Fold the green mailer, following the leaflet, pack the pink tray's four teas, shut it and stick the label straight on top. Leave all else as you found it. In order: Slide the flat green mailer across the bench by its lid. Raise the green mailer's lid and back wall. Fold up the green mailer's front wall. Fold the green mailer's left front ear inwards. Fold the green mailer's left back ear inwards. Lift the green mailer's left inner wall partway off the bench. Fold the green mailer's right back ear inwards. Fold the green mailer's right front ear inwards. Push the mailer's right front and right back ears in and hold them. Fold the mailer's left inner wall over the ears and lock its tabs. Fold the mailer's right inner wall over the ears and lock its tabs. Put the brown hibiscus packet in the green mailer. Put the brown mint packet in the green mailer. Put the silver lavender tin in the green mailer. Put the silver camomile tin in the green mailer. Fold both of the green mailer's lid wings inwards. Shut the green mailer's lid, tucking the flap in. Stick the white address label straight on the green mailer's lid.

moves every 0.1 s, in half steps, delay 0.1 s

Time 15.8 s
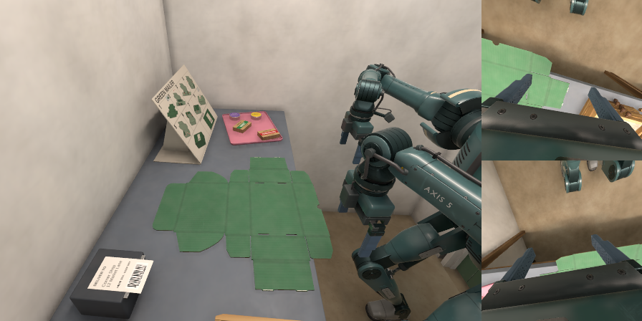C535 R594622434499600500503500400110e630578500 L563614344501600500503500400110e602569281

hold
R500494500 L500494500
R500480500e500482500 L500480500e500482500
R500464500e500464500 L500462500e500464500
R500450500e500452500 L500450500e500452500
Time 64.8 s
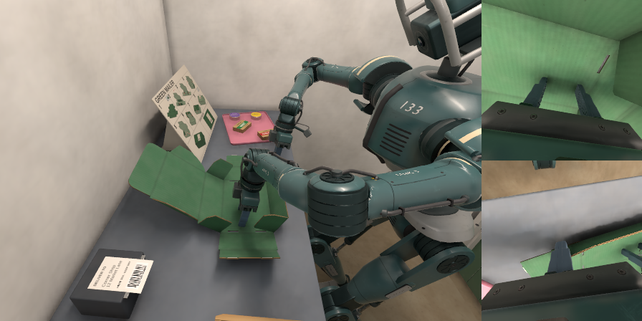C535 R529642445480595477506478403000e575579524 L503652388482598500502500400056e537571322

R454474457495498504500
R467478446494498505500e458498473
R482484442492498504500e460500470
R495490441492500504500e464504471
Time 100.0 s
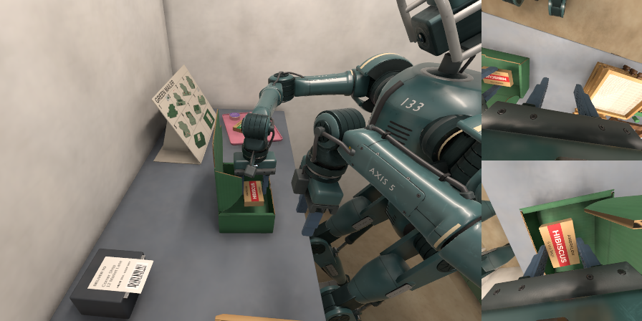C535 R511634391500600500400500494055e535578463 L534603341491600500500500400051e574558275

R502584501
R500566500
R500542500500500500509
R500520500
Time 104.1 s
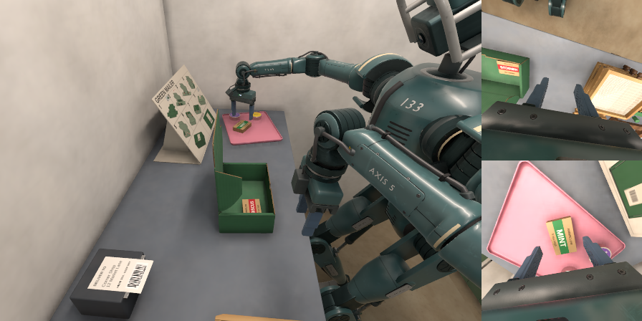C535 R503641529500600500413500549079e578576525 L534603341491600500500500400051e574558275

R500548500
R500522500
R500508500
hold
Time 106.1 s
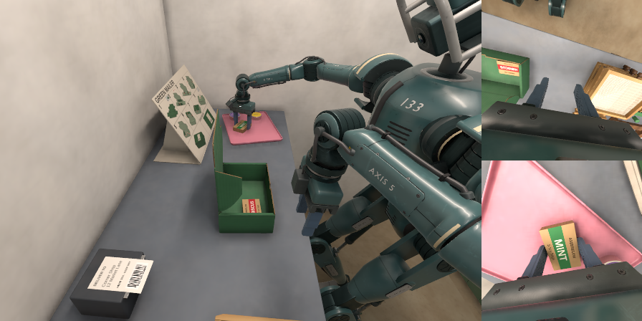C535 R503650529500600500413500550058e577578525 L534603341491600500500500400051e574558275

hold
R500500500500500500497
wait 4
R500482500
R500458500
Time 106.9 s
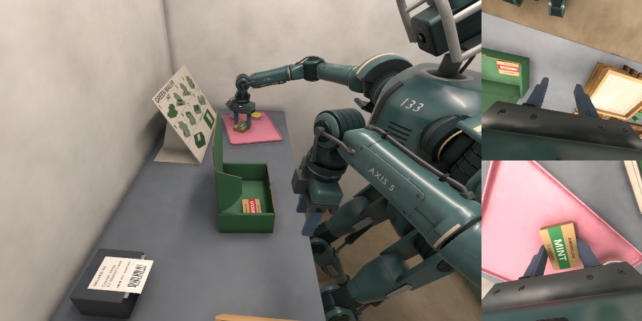C535 R503650529500600500413500550055e577578525 L534603341491600500500500400051e574558275

R499420497500498500500
R501396488500494500500
R502394458500486500500
R508414421500480500500
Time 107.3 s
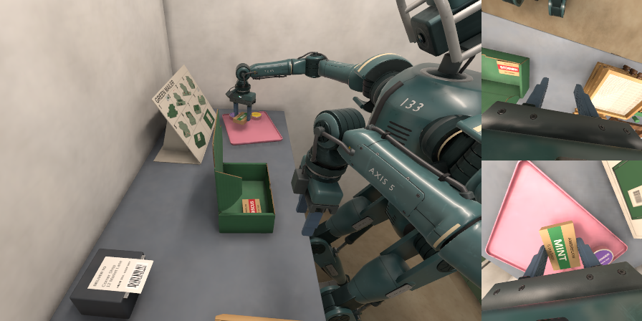C535 R503635528500600500412500548055e579574526 L534603341491600500500500400051e574558275

R509448387500478500500
R512480373500478500500
R511496363498478499500e478498490
R513500361498478499500e464496482
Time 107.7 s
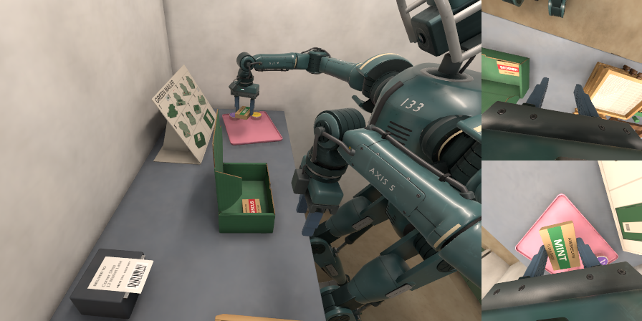C535 R506623504499600501405499533055e578571526 L534603341491600500500500400051e574558275

R511498360498478499500
R511498363500478500500
R511498363500478500500
R513498364498478499500
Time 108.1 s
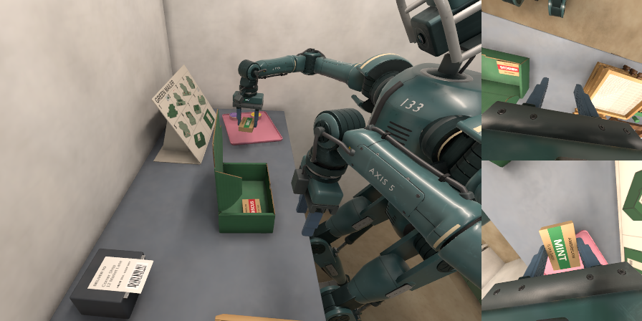C535 R509622475499600501402499517055e568572520 L534603341491600500500500400051e574558275

R510500364498478499500
R506500364498480499500
R503504361500484500500
R499506364500490500500
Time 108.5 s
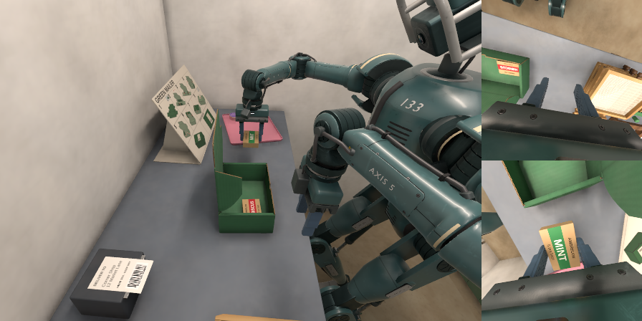C535 R511622447500600500400500503055e553574506 L534603341491600500500500400051e574558275

R495510368500494500500e435502407
R494510377e445498410
R494508406
R496506439
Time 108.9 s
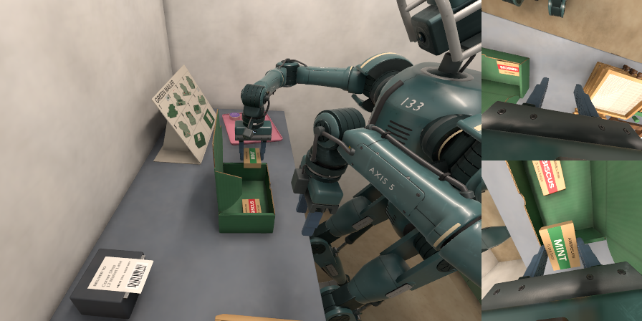C535 R511624423500600501400500499055e543574491 L534603341491600500500500400051e574558275

R498502472
hold
hold
hold
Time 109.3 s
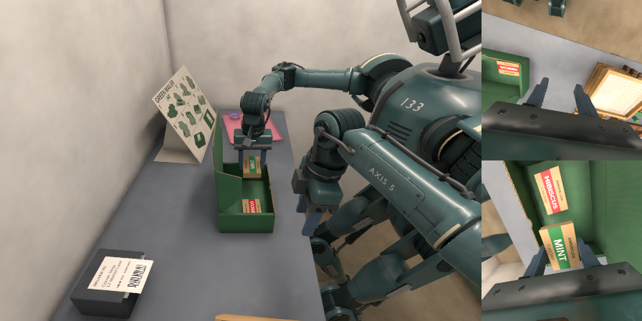C535 R510625415500600501400500499055e540574484 L534603341491600500500500400051e574558275

R500512500
R500530500
R501556503
R502576501
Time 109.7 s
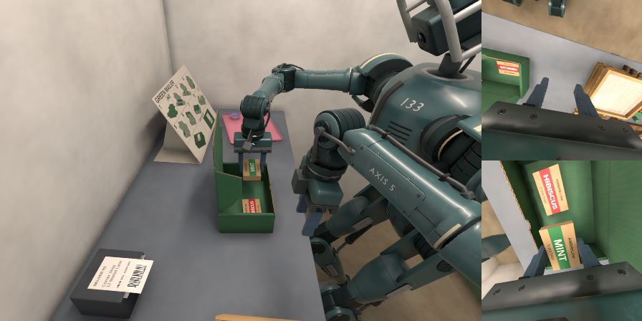C535 R510631415500600500400500499055e540577484 L534603341491600500500500400051e574558275

R502588501
R500584500
R500564500
R500542500499500502509
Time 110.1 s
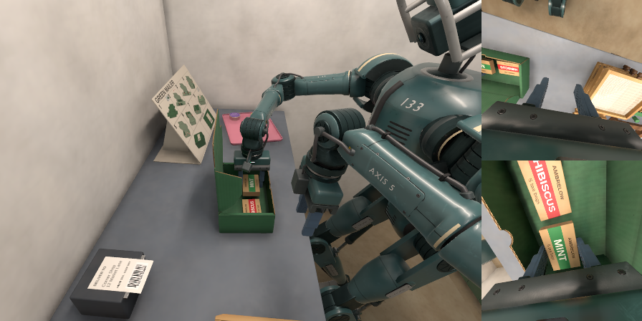C535 R510647415500600500400500499055e541585484 L534603341491600500500500400051e574558275

R499520502
hold
R500500500
R500496500
R500480500
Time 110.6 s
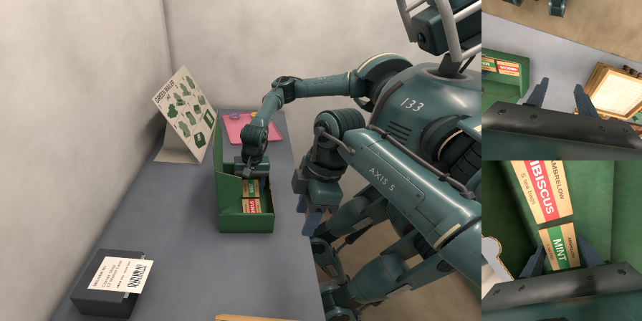C535 R510650415500600500400500499064e542586484 L534603341491600500500500400051e574558275

R500456500
R499416502
R499388512
R502390550
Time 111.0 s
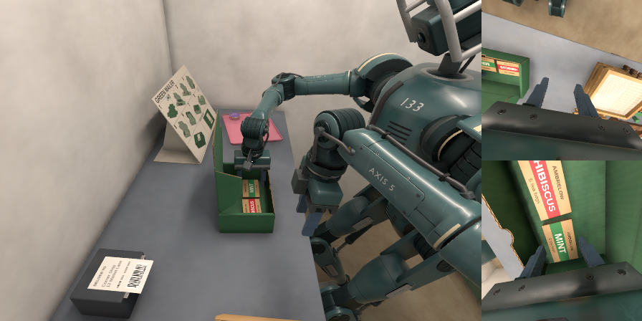C535 R510638415499600500400499499064e541579486 L534603341491600500500500400051e574558275

R506416594501500498511
R506452625
R506482640501496498511
R500500645504482501500
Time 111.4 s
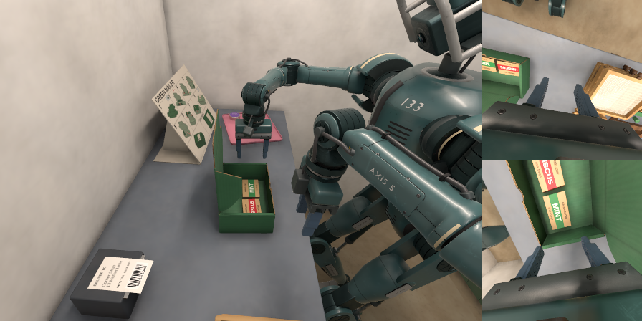C535 R511623432500600500400500499075e547573498 L534603341491600500500500400051e574558275

R495506646508470503500
R489510645509464504500
R486512645511464505500
R483514646511464505500
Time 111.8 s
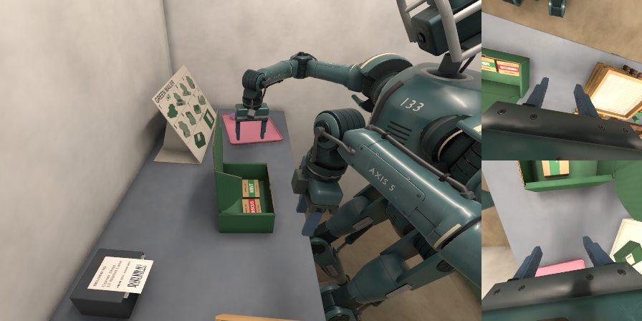C535 R509624466496600505402498478080e566572519 L534603341491600500500500400051e574558275

R483514646511462505500
R483514646509462504500
R483514646511462502500e550490527
R481512645511462505500
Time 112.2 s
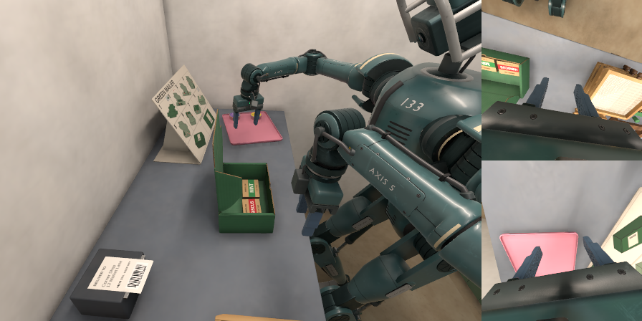C535 R505627496491599510412497453080e579572526 L534603341491600500500500400051e574558275

R482512643511462505500
R484514644511464505500
R481514645511464505500
R482512640509466504500
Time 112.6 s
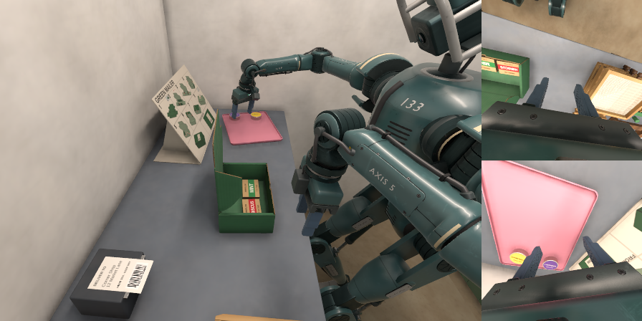C535 R501630526484598514427498432080e585571529 L534603341491600500500500400051e574558275

R483510629508472503500
R487508597505482503500
R490506561
R495502528
